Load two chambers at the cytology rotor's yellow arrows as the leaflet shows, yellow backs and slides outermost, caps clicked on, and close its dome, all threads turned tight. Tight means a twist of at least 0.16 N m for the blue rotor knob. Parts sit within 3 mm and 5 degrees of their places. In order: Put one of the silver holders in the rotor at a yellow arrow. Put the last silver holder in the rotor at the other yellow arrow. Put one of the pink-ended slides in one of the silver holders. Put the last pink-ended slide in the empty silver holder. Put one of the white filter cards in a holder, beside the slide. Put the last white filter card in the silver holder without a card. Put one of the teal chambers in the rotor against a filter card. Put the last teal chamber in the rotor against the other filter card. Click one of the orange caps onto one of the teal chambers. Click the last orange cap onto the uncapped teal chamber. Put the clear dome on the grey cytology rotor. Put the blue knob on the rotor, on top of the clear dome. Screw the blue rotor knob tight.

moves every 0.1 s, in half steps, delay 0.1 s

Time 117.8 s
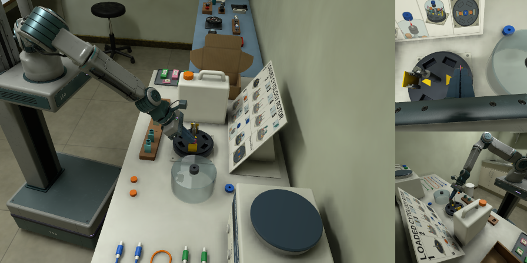C540 R508688458567574500498503400001e403587451

hold
hold
hold
R498500501500500500513
hold
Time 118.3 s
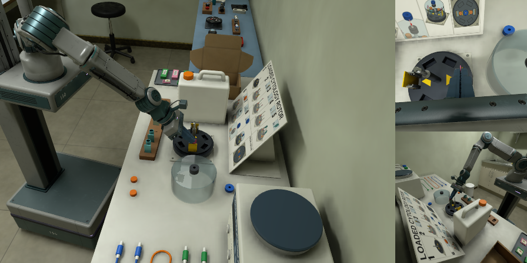C540 R507688458567574500498502400014e403586451

hold
hold
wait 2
R492488510493500504500
R479478523484502508504
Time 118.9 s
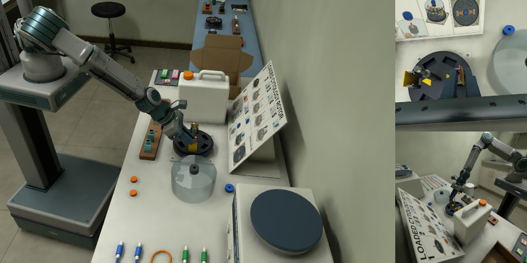C540 R507688459566575499498501400014e404585452

R453482546466504521500
R431494563448508534500
R420498575447514543500e567422629
R415496581460518548500e558448615
